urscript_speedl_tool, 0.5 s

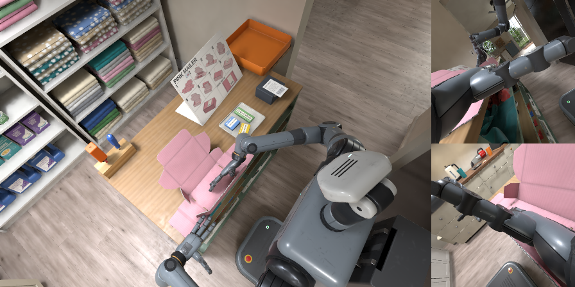R 13 1051 328, 23 49 -84, -94 33 -6, 96, tips 124 2 32, 33 142 97, 6 153 102, -23 154 83. L -128 1134 134, 24 90 36, -53 43 -73, 96, tips 124 -1 32, 34 -145 94, 6 -155 99, -22 -143 97. Base. Camera 1970, -5 88 47, 100 6 0

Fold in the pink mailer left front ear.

speedl(in_tool([0.000, 0.000, 0.000, 0.00, 0.00, 0.00]), a=5) # right
rq_move(0) # right
set_thumb([0.000, 0.000, 0.000]) # right
set_index([0.000, 0.000, 0.000]) # right
set_middle([0.000, 0.000, 0.000]) # right
set_ring([0.000, 0.003, -0.004]) # right
speedl(in_tool([-0.115, -0.069, 0.035, 0.00, 0.00, 0.00]), a=5) # left
rq_move(0) # left
set_thumb([0.000, 0.000, 0.000]) # left
set_index([0.000, 0.000, 0.000]) # left
set_middle([0.000, -0.002, -0.003]) # left
set_ring([0.001, -0.001, 0.000]) # left
set_base([0.000, 0.000, 0.000])
